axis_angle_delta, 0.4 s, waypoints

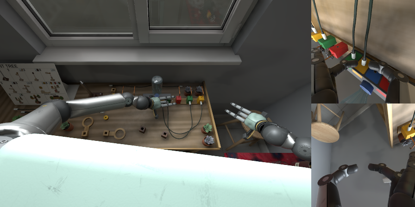R 443 -459 939, 68 -15 -72, 34 93 12, 21, tips 0 -20 129, 23 103 129, 0 19 131, -23 98 133. L 522 12 817, 43 -46 -77, -10 83 -55, 22, tips 0 21 129, 23 -99 132, 0 -19 131, -23 -102 130. Base. Camera 119 6 1555, 48 6 -88, 12 -99 0

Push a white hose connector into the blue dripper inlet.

right position: 0.2 6.4 0.8; rotation: 0.01 0.08 1.00 6.5; gripper: 4.6; thumb: 0.0 -1.2 0.0; index: 0.0 0.0 0.0; middle: 0.0 1.2 0.0; ring: 0.0 0.5 -0.5
left position: -4.4 5.2 4.5; rotation: 0.01 -0.71 0.70 0.7; gripper: 2.2; thumb: 0.0 0.0 0.0; index: 0.0 -0.4 -0.4; middle: 0.0 -0.1 0.0; ring: 0.0 -0.2 -0.1
base: 0.0 0.0 0.0
